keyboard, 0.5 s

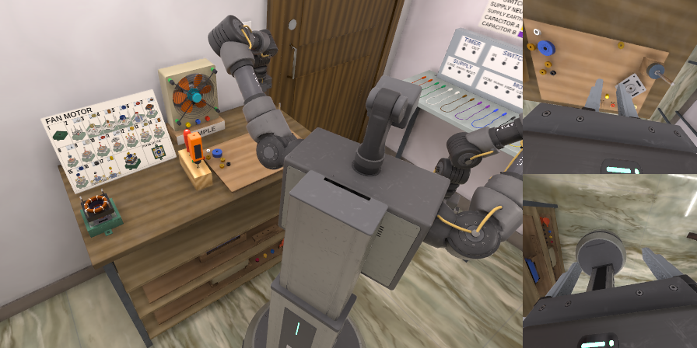R 581 848 727, 0 100 0, 81 0 -58, 110. L 0 739 1252, 0 100 0, 84 0 54, 26. Base. Camera 1762, 2 67 74, 100 -2 0

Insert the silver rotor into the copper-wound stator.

L> d82 f11 w63
